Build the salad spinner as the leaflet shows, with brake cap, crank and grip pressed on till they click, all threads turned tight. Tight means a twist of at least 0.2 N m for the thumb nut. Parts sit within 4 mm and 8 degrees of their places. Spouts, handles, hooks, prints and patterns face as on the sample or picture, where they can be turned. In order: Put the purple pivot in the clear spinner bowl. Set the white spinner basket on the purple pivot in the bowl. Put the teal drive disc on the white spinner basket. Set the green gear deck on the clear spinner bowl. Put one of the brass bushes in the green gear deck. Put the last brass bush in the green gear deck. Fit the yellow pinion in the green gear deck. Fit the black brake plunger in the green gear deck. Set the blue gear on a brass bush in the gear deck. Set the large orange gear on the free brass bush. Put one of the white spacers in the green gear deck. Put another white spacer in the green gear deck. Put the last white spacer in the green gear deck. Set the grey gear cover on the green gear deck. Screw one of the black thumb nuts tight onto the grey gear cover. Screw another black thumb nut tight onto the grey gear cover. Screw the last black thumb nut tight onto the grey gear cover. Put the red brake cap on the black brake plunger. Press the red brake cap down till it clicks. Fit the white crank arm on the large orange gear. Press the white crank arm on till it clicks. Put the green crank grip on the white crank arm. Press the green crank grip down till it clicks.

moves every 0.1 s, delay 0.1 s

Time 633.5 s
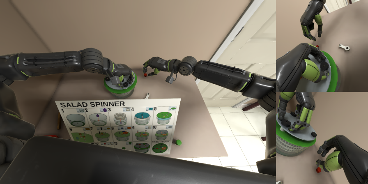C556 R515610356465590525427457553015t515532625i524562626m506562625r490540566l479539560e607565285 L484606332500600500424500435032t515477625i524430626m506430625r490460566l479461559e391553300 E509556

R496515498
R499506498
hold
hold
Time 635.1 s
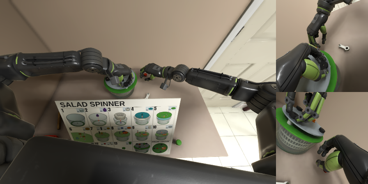C556 R511618355465590525427457552015t515532625i524562626m506562625r490540566l479539560e604569286 L484605332500600500424500435022t515471624i524434625m506434625r490460565l479461559e390553299 E509556

R496500497 Lt502481494m500508497r500500497
R497499498 Lt502481493i498513496m500509497r500500497l501499498
R498499498 Lt502480493i498513496m500510497r500500497l500500498
L500498499501503500500r500500497l500500498
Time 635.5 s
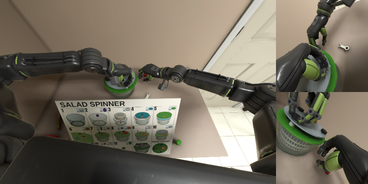C556 R509619355465590525427457553015t515532625i524562626m506562625r490540566l479539560e603571287 L484605332500600500424500435018t515468624i524435625m506435624r490460561l479460556e390553299 E509556

L500498499501507500500l500500498
L501499499500510500500r500499498l500499498
L501499499500512500500
R500499499 L501498499500513500500
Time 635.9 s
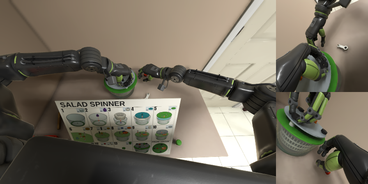C556 R509619354465590525427457553015t515532625i524562626m506562625r490540566l479539560e603571287 L484605332500600500419500442018t516469624i525436625m506436624r490460558l479460553e390552299 E509556

L501498498500513500500r500499499l500499498
L501499498500512500500
L501499498500512500500t497479493r500499499
L502498498500513500500
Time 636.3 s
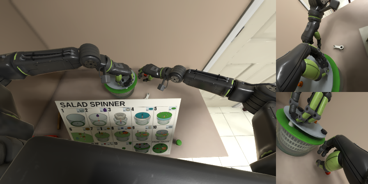C556 R508619354465590525427457553015t515532625i524562626m506562625r490540566l479539560e603571287 L484605332500600500409500458017t519469624i524436625m506437624r490459557l478458551e390552298 E509556

L502499498500513500500t495479492m500507497r499499499
L502499498500511500500
L502498498500509500500
L502498498500506500500t493479492i498510497
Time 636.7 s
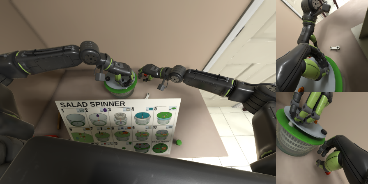C556 R508619354465590525427457552015t515532625i524562626m506562625r490540566l479539560e603571287 L484605332500600500403500474017t520469624i524437625m506438624r490458556l478458551e390553299 E509556

hold
Lt492479492r500499500
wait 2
Lt491479492m500508496
hold
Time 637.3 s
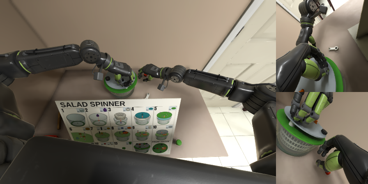C556 R508619354465590525427457553015t515532625i524562626m506562625r490540566l479539560e603571287 L484605332500600500402501479017t519469624i523437625m506437624r490457556l478458551e390553299 E509556

L501499499500503500500
L501499499500506501500
L501499499501509501500
L501499499501510500500t490479492i499509498
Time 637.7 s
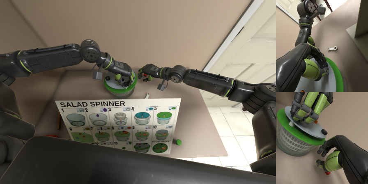C556 R508619355465590525427457553015t515532625i524562626m506562625r490540566l479539560e603571287 L484605332500600500401500484016t518469624i523437625m506437624r490457556l478458551e391553299 E509556

L501499499500509500500
L502499499500508500500
L502499499
hold
